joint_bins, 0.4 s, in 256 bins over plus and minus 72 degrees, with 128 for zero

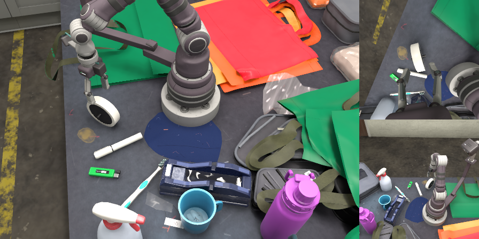R joints 43 21 0 109 0 50 -135, 181 -169 129, 0 0 -100, -100 -4 0, 46. Camera 562 309 777, -51 -32 -80, -53 85 0

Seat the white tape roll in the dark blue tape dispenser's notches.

128 135 128 129 128 120 128 127
